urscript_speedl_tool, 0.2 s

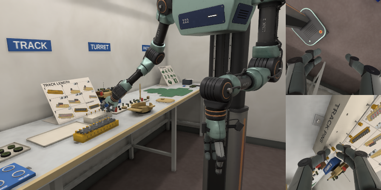R -272 373 1381, -52 64 56, -81 -57 -10, 14, tips 0 -16 146, 12 15 147, -12 15 146. L 218 338 585, 4 100 2, -6 2 -100, 62, tips 0 40 146, 12 -39 147, -12 -39 147. Base. Camera 441, 0 20 98, 100 3 0

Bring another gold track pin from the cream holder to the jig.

speedl(in_tool([0.000, 0.000, 0.000, 0.00, 0.00, 0.00]), a=5) # right
rq_move(247) # right
set_thumb([0.000, 0.023, 0.003]) # right
set_index([0.000, -0.023, 0.002]) # right
set_middle([0.000, -0.023, 0.001]) # right
speedl(in_tool([0.000, 0.000, 0.000, 0.00, 0.00, 0.00]), a=5) # left
rq_move(131) # left
set_thumb([0.000, 0.000, 0.000]) # left
set_index([0.000, 0.000, 0.000]) # left
set_middle([0.000, 0.000, 0.000]) # left
set_base([0.000, 0.000, 0.00])
